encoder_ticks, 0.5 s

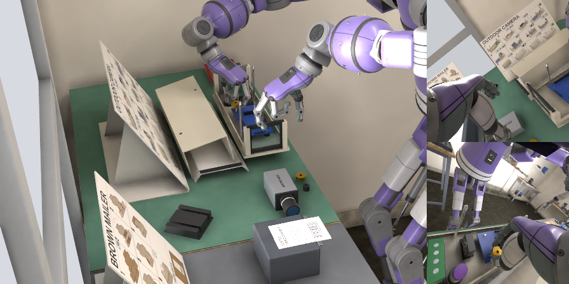R joints 100 32 -85 64 118 -91 -101, 507 -139 49, 0 0 -100, -66 75 0, 17, tips 14 30 124, 24 61 125, 6 63 125, -10 43 56. L joints 135 54 -114 128 58 -68 82, 474 156 146, 0 0 -100, -100 1 0, 75, tips 15 -2 125, 24 -92 126, 6 -92 125, -10 -40 66. Torso joints 461. Base. Camera 908 1471 959, -17 -83 -53, -97 24 -6
3190,2413,1077,2774,3390,1014,897,17,14,30,124,24,61,125,6,63,125,-10,43,56,3580,2659,745,3508,2713,1271,2984,75,15,-2,125,24,-92,126,6,-92,125,-10,-40,66,461,0,0,2048

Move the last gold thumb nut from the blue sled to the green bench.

3198,2417,1083,2783,3392,1005,909,2,15,39,122,23,56,124,6,58,123,-10,43,56,3580,2659,745,3509,2713,1271,2984,75,15,-2,125,24,-92,126,6,-92,125,-10,-40,66,461,0,0,2048
